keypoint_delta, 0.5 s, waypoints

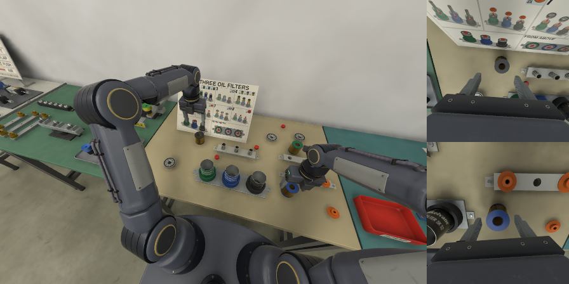R 323 561 231, 0 100 0, 99 0 -16, 74. L -90 469 526, 0 100 0, 97 0 -26, 74. Base. Camera 621, 0 77 64, 100 0 0

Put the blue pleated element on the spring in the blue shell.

R500501500529500495472499504 L500500500 B500500500
